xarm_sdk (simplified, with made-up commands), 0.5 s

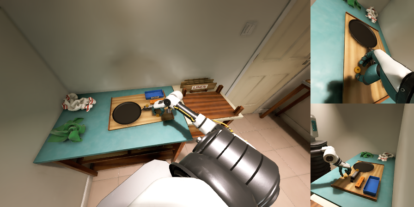R 426 -375 847, 1 0 -100, 83 56 1, 32, tips 15 23 124, 23 71 125, 6 70 125, -10 40 66, -22 39 59. Base. Head -38 47. Camera 60 -55 1493, 53 -42 -74, -62 -79 1
arm.set_servo_cartesian([426.1, -375.5, 847.1, 179.5, 0.2, 124.0])
arm.set_gripper_position(284)
arm.move_thumb(15.4, 23.3, 123.9)
arm.move_index(23.3, 70.8, 125.2)
arm.move_middle(6.4, 70.0, 124.9)
arm.move_ring(-9.8, 40.1, 65.7)
arm.move_little(-21.6, 39.5, 59.1)
base.move(0.0, 0.0, 0.0)
head.move(-38.2, 46.8)

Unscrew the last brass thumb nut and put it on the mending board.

arm.set_servo_cartesian([442.8, -370.8, 891.9, 179.5, 0.0, 104.0])
arm.set_gripper_position(312)
arm.move_thumb(15.4, 21.3, 123.9)
arm.move_index(23.3, 71.8, 125.2)
arm.move_middle(6.4, 72.0, 124.9)
arm.move_ring(-9.8, 40.9, 65.8)
arm.move_little(-21.3, 39.5, 58.8)
head.move(-38.1, 46.8)
